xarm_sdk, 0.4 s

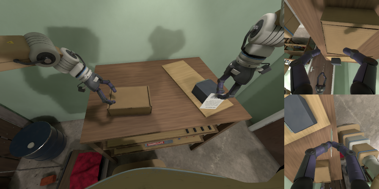R 324 -362 204, -3 0 -100, -98 20 3, 0, tips 0 -7 145, 0 5 146. L 436 76 131, -12 -57 -81, 99 -2 -13, 59, tips 0 38 138, 0 -38 138. Base. Head -9 50. Camera 96 -7 542, 63 -10 -77, -15 -99 0
right.set_servo_cartesian([324.1, -362.2, 203.9, 178.2, -0.2, -101.6])
right.set_gripper_position(0)
right.move_thumb(0.0, -6.5, 145.4)
right.move_index(0.0, 5.3, 146.5)
left.set_servo_cartesian([436.3, 75.6, 131.4, -170.6, 34.8, 94.1])
left.set_gripper_position(399)
left.move_thumb(0.0, 38.2, 137.5)
left.move_index(0.0, -37.6, 138.3)
base.move(0.0, 0.0, 0.0)
head.move(-8.5, 50.5)

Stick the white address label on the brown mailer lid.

right.set_servo_cartesian([323.4, -367.0, 202.4, 178.1, 0.0, -101.7])
right.set_gripper_position(1)
right.move_thumb(0.0, 3.6, 140.8)
right.move_index(0.0, -10.9, 138.0)
left.set_servo_cartesian([435.6, 71.1, 132.0, -170.6, 34.7, 94.0])
left.set_gripper_position(400)
left.move_thumb(0.0, 37.6, 137.5)
left.move_index(0.0, -37.9, 138.4)
base.move(0.4, 0.2, -0.1)
head.move(-8.4, 50.4)
